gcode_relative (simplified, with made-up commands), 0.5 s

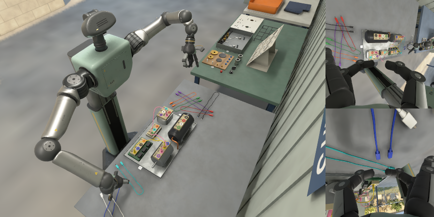R 378 -386 45, -27 43 -86, -90 -42 7, 22, tips 0 -21 129, 23 101 131, 0 19 131, -23 95 135. L 424 329 414, 23 -52 -83, -7 -85 51, 22, tips 0 21 129, 23 -103 129, 0 -19 130, -23 -100 132. Base. Camera 905 -640 1247, -38 54 -75, 84 55 -4

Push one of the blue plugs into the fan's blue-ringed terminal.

T1 G91 G1 X-1.2 Y-1.1 Z-31.2
T2 G91 G1 X0.0 Y0.0 Z0.0 A0.0 B0.0 C0.0 S22.4
